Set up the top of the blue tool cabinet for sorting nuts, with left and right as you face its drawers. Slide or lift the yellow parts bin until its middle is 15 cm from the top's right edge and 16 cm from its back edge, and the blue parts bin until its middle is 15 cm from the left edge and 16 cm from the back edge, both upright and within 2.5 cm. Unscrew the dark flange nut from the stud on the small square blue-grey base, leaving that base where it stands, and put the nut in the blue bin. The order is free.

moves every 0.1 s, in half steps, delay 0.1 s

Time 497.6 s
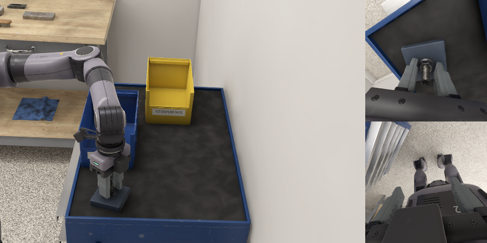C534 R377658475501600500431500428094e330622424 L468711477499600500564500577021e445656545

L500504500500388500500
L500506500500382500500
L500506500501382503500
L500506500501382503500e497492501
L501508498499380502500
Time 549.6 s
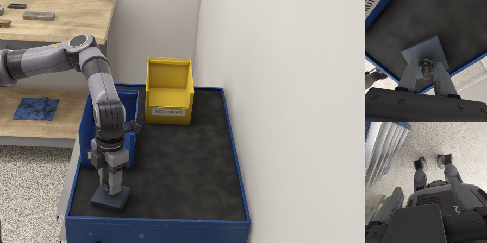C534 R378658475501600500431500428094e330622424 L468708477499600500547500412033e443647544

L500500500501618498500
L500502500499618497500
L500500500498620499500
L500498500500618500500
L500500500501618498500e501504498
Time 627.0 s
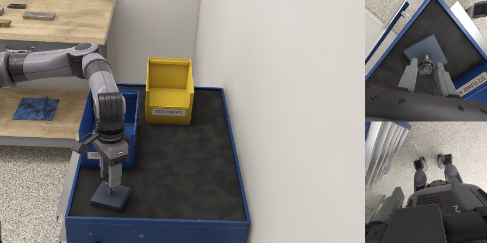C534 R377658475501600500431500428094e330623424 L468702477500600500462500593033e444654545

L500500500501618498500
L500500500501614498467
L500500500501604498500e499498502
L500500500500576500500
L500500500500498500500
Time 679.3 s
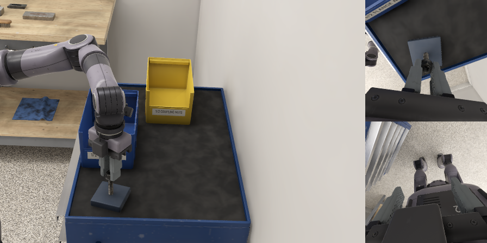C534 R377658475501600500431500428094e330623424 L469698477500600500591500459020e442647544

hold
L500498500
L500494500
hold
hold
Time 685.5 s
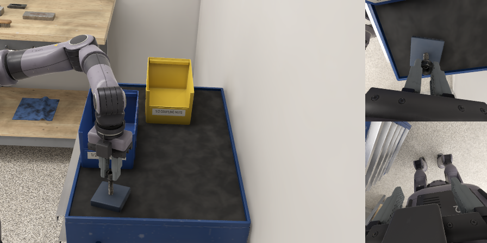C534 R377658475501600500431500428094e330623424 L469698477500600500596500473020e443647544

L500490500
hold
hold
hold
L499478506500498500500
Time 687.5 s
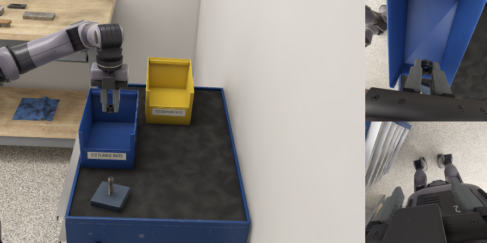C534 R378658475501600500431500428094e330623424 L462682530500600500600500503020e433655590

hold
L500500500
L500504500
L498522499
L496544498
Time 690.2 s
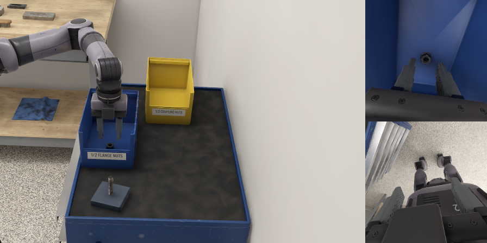C534 R377646475501600500431500428094e330611424 L462704529500600500600500503040e431654595

R500476500e500466496 L500476500e500464500
hold
hold
hold
hold
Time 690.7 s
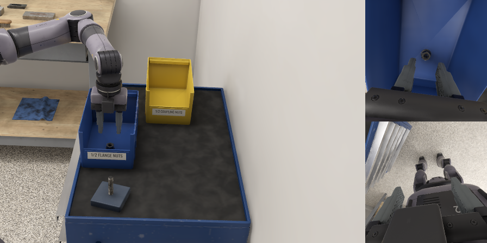C534 R378643475500600500431500428094e330607424 L462701529500600500600500503040e431649595

hold
L500474500
L499446502
L502420505
L507408513497500501500
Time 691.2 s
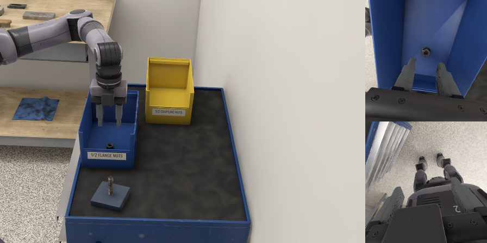C534 R377643475501600500431500428094e330607424 L462690530500600500600500503040e432647594

L517428541493500501500
L529458572488500501500
L538484591485500499500
L539496596484498500500
L539502596484500500500
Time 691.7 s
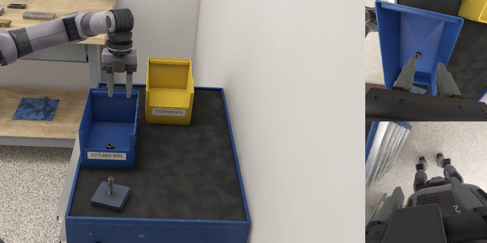C534 R377643475501600500431500428094e330607424 L469679549500599488600501503040e425655603

L539502596485500499500
L539502596485500499500
L541502597485500499500e486526509
L540502594485500499500e490514506
L539502589485500499500
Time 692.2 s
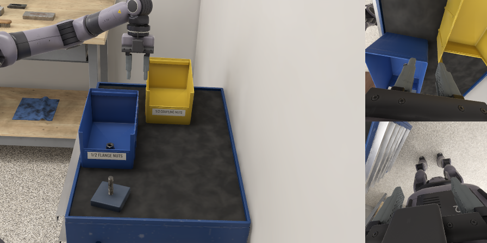C534 R378643475501600500431500428094e330607424 L480679575500596472600501503040e419662607

L533502574489498499500
L525502554494498499500
L514500528496500498500
hold
hold
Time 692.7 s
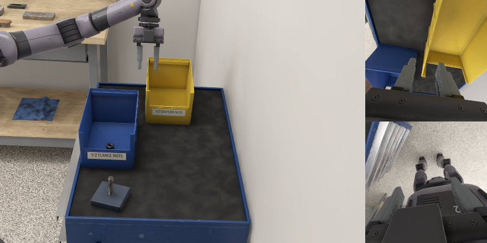C534 R378643475501600500431500428094e330607424 L485680587501594465600500503040e420661607

L500500500
L500504500
L501520498502500501500
L500538496
L500550496
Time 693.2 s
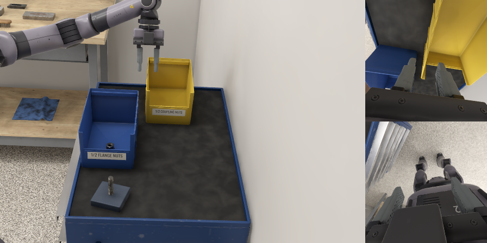C534 R377643475501600500431500428094e330607424 L485684587501594466600500503040e419662608

L501554498
L501550498
L501540498
L500522500
L499508502
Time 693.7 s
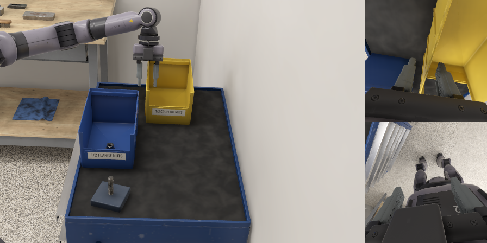C534 R378643475501600500431500428094e330607424 L485696587501594466600500503040e416665609

hold
L500500500500500500460
hold
hold
hold
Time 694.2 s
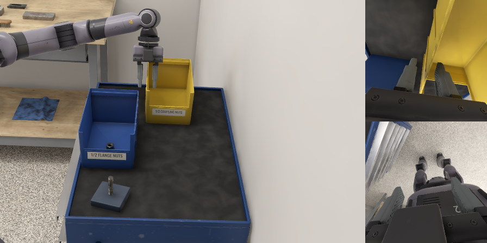C534 R377643475501600500431500428094e330607424 L485696587501594466600500503007e415665610

hold
hold
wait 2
L500490500502498496500
L502480501502498492500e497508501
L503468499500498491500e501508498
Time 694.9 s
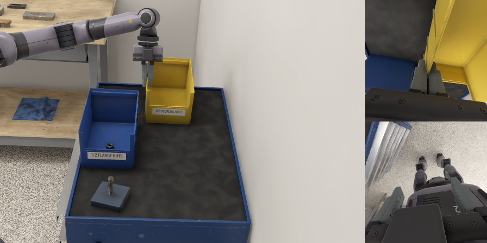C534 R378643475500600500431500428094e330607424 L485694587503594467600498504007e415666610

L503466499499500493500
L500476500500500496500
L500488500
hold
L500498500502500496500
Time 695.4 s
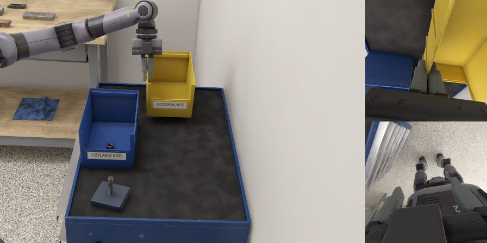C534 R378643475501600500431500428094e330607424 L485689587506594466600496505007e416666609

hold
hold
L503498477499502497500
L508498452498502495500
L509496428
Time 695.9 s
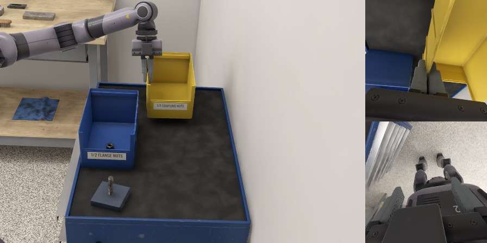C534 R378643475500600500431500428094e330607424 L486690582507594466600494504007e416665609

L510496410
L511496399
L511496399
L511496399
L510496396
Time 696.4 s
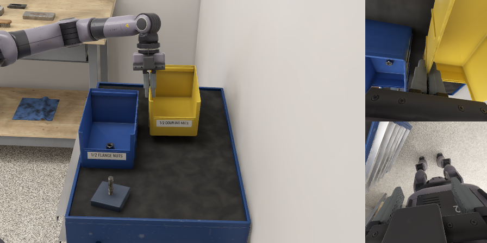C534 R378643475501600500431500428094e330607424 L489689555508594466600493504007e423658604

L512498397500500500500
L511498399
L513496400e536454449
L512496397
L512494397
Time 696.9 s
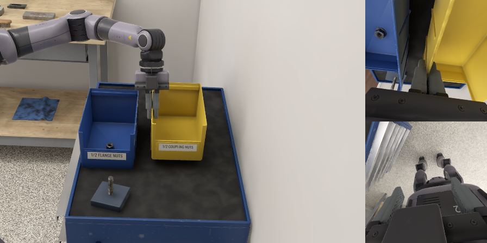C534 R378643475501600500431500428094e330607424 L493689527507594466600494504007e433646591

L511498399
L514496398
L513496400
L512502406
L511508415
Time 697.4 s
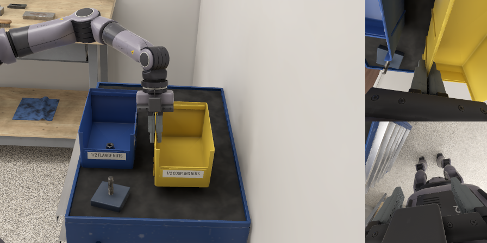C534 R378643475501600500431500428094e330607424 L496690499507594466600494504007e442639570

L507516436500500500500e512494439
L505520462500500504500e508500455
L502520483501502507500e504506471
L499518493499502506533e504508484
L499512497
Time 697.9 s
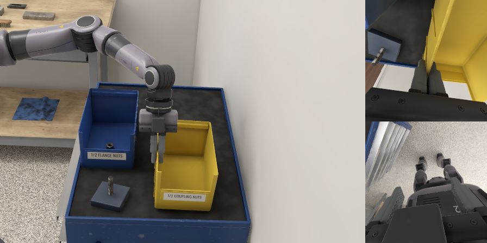C534 R378643475501600500431500428094e330607424 L497695489502594465600499503007e444640558

hold
hold
hold
hold
L499474502502500501500
L498448504
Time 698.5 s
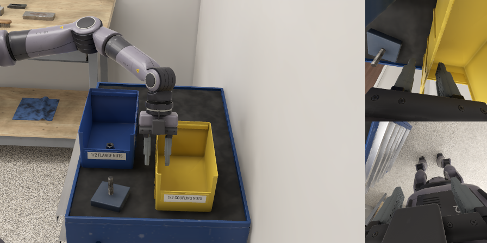C534 R377643475501600500431500428094e330607424 L497696489502594465600499503040e444639558

L485428510
L469424524
L449448545
L428480561
L418500567
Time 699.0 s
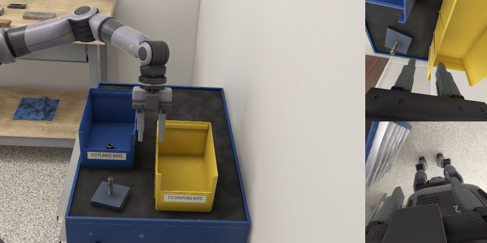C534 R377643475501600500431500428094e330607424 L488680496502594466600499503040e440635573

L418502567
L418504567
L417504567501500503500
L417504569
L417504569
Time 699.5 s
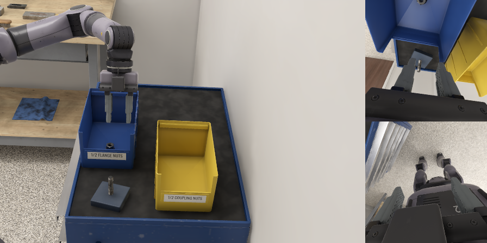C534 R377643475500600500431500428094e330607424 L465680514501594465600500503040e430648596

L418504567502500501500
L422504565e454570543
L435504554
L452504538501500503500
L475504521
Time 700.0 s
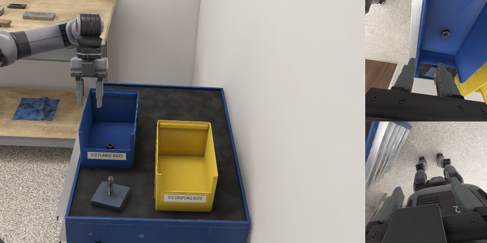C534 R377643475501600500431500428094e330607424 L446680530502594465600499503040e419665607

L492502507
hold
L500500500502500501500
hold
L501502498
